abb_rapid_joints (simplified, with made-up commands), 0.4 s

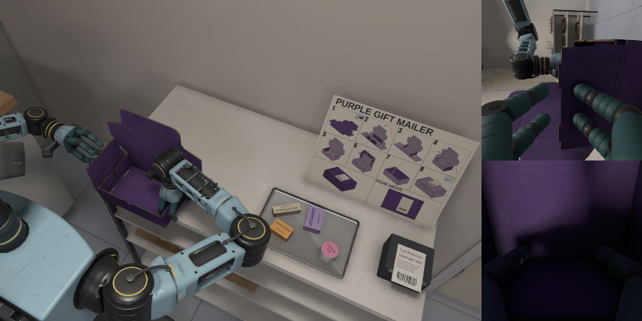R joints 73 35 -87 109 75 -87 73, 414 -84 17, 0 1 -100, 100 0 0, 66, tips 18 -41 131, 19 41 131, -19 41 131, -19 -41 131. L joints 31 76 -51 104 163 -63 -104, 404 178 141, 0 -99 -12, 0 12 -99, 25, tips 19 21 131, 19 -21 131, -19 -21 131, -19 21 131. Torso joints 635. Base. Camera -44 -490 1029, 56 24 -80, 44 -90 3
T_ROB_R: MoveAbsJ [73.2,35.0,-86.9,108.6,75.0,-87.5,73.3], v10, fine, tool0;
T_ROB_R: g_MoveTo 65.5;
T_ROB_R: Set_thumb [18.4,-40.8,131.4];
T_ROB_R: Set_index [18.6,40.9,131.3];
T_ROB_R: Set_middle [-18.6,41.3,130.7];
T_ROB_R: Set_ring [-18.6,-40.9,131.1];
T_ROB_L: MoveAbsJ [30.9,76.2,-51.3,104.1,163.1,-63.3,-104.0], v10, fine, tool0;
T_ROB_L: g_MoveTo 25.3;
T_ROB_L: Set_thumb [19.0,20.6,130.7];
T_ROB_L: Set_index [18.6,-20.9,131.1];
T_ROB_L: Set_middle [-18.6,-20.7,131.2];
T_ROB_L: Set_ring [-18.6,21.4,131.3];
Set_torso [635.0];
Set_base [0.0,0.0,0.0];

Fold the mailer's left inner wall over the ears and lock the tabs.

T_ROB_R: MoveAbsJ [72.8,34.6,-87.8,108.2,74.1,-87.3,73.2], v10, fine, tool0;
T_ROB_R: g_MoveTo 66.6;
T_ROB_R: Set_thumb [18.4,-42.8,131.4];
T_ROB_R: Set_index [18.6,40.8,131.5];
T_ROB_R: Set_middle [-18.6,41.4,131.0];
T_ROB_L: MoveAbsJ [20.1,67.6,-41.0,101.2,163.6,-64.7,-105.7], v150, fine, tool0;
T_ROB_L: g_MoveTo 26.3;
T_ROB_L: Set_thumb [19.0,21.5,131.7];
T_ROB_L: Set_index [18.6,-21.4,131.0];
T_ROB_L: Set_middle [-18.6,-20.8,131.2];
T_ROB_L: Set_ring [-18.6,20.3,131.2];
Set_torso [633.9];
